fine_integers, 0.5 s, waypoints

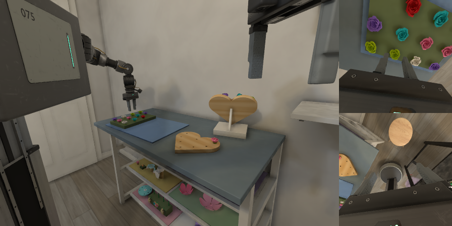R 573 -234 337, 0 0 -100, 0 -100 0, 110. L 172 707 84, 1 0 -100, -62 -78 0, 38. Camera 411 -453 345, 3 97 -26, 100 -4 -5
57337,-23387,33675,31415,-4,2,11000,17181,70689,8386,-29666,10331,-102,3780

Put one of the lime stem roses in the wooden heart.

57380,-23426,33637,31418,-34,-3,11000,17109,70971,5058,-29633,10327,-65,3780
